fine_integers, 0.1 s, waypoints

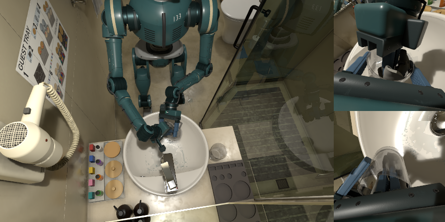R 521 -7 907, -22 60 -77, 41 -66 -63, 5. L 529 -21 929, 84 -21 -50, -50 -67 -55, 89. Base. Camera 854 -99 1912, -41 8 -91, 13 99 3
52138,-672,90714,-23737,-6227,801,524,52858,-2082,92858,-22777,11458,-14350,8861,0,0,0

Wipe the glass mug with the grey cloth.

51650,-226,90812,-23942,-2531,2251,219,53004,-1954,93178,-22681,11403,-14391,7918,-64,1,0
